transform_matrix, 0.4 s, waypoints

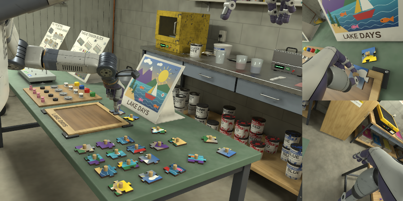R 607 -13 469, 0 0 -100, 100 0 0, 96, tips 15 -12 123, 21 106 124, 4 106 125, -13 107 122, -28 104 102. L 438 571 63, 0 0 -100, -42 -91 0, 0, tips 15 -36 124, 16 -57 125, 6 -44 67, -9 -40 59, -21 -40 53. Camera 247 -568 478, 27 91 -31, 96 -26 7
right matrix: 0.000 1.000 0.000 0.607 1.000 0.000 0.001 -0.013 0.001 0.000 -1.000 0.469; gripper: 0.096; thumb: 0.015 -0.012 0.123; index: 0.021 0.106 0.124; middle: 0.004 0.106 0.125; ring: -0.013 0.107 0.122; little: -0.028 0.104 0.102
left matrix: 0.908 -0.420 -0.003 0.438 -0.420 -0.908 -0.001 0.571 -0.003 0.003 -1.000 0.063; gripper: 0.000; thumb: 0.015 -0.036 0.124; index: 0.016 -0.057 0.125; middle: 0.006 -0.044 0.067; ring: -0.009 -0.040 0.059; little: -0.021 -0.040 0.053

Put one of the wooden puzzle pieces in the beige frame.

right matrix: 0.000 1.000 -0.001 0.607 1.000 0.000 0.000 -0.013 0.000 -0.001 -1.000 0.469
left matrix: 0.904 -0.427 0.002 0.390 -0.427 -0.904 -0.005 0.679 0.004 0.004 -1.000 0.064; thumb: 0.016 -0.047 0.120; index: 0.018 -0.046 0.121; middle: 0.007 -0.045 0.063; ring: -0.010 -0.041 0.057; little: -0.021 -0.041 0.052
